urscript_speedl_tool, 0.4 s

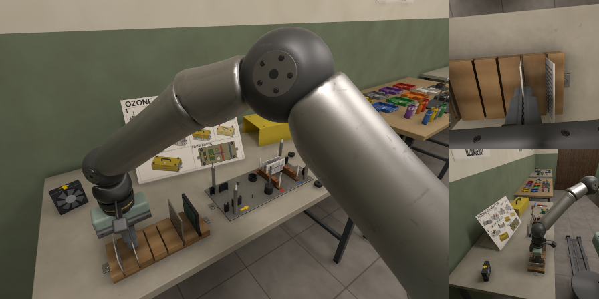R -230 464 357, 0 100 0, -85 0 -53, 1. Base. Camera 511, -1 51 86, 100 1 0

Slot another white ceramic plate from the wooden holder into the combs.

speedl(in_tool([-0.003, -0.023, -0.144, 0.00, 0.00, 0.08]), a=5)
rq_move(255)
set_base([0.000, 0.000, 0.000])
